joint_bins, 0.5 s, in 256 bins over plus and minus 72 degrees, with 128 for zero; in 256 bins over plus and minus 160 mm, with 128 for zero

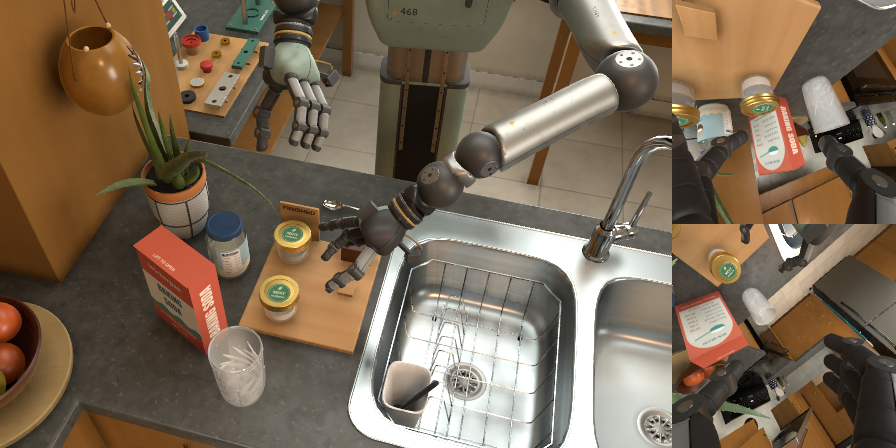R joints 136 51 -110 124 -70 -16 111, 609 -228 375, 77 2 -64, 40 76 50, 84, tips 0 -52 145, 23 50 147, 0 50 147, -23 50 147. L joints 89 18 -101 81 -25 0 -22, 676 -145 152, 36 -72 -60, 93 21 31, 75, tips 0 47 145, 23 -102 129, 0 -46 147, -23 -103 129. Torso joints 806. Base. Camera 1390 -50 1062, -67 -8 -74, -13 99 0

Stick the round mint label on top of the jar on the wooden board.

128 128 128 128 128 128 128 172 128 128 128 128 128 128 128 128 128 128 128 128 136 141 129 156 117 98 139 187 128 130 128 128 128 128 128 126 128 128 128 128 128 128 128 128
